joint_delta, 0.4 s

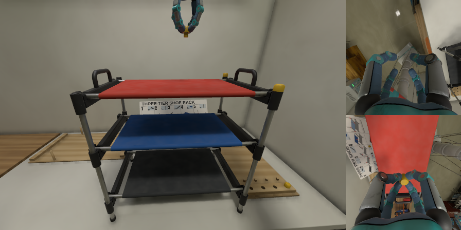R joints 101 53 -73 68 -73 106 107, 526 -257 578, -5 2 -100, -39 92 4, 13, tips 0 -13 121, 15 0 122, 0 14 122, -12 0 121. L joints 93 73 -68 129 -71 102 76, 331 269 504, 0 19 -98, 100 0 0, 40, tips 0 27 123, 27 0 123, 0 -27 123, -26 0 123. Torso joints 666. Base. Head -26 23. Camera 160 -40 497, 83 -40 -39, -43 -90 0

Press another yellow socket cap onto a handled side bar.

R542394504490512490606487t501524483i462501463m502463465r533501474 L500500500500500500500501t500500500i500500500m500500500r500500500 B500500500
